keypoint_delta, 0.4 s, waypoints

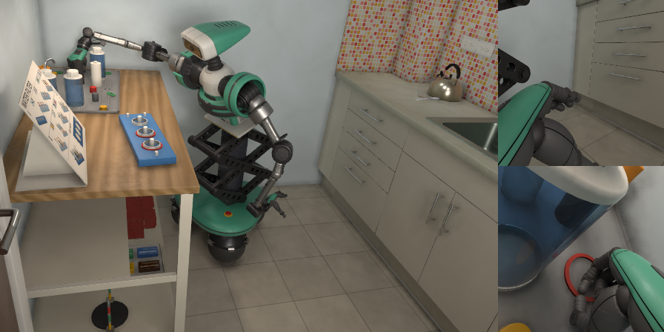R -799 691 2105, -2 100 1, -27 0 -96, 0, tips 18 37 106, 19 53 108, 7 44 66, -10 40 59, -22 41 53. L 324 1159 1797, 79 55 27, -3 48 -87, 96, tips 15 12 123, 21 -106 124, 4 -106 125, -13 -107 122, -28 -104 102. Base. Camera 1532, 6 47 88, 99 -12 0

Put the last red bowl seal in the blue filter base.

R499469499504500506502501497t500503498i500497498m500501499r500501499l500500499 L500500500499500499500502500 B500500500
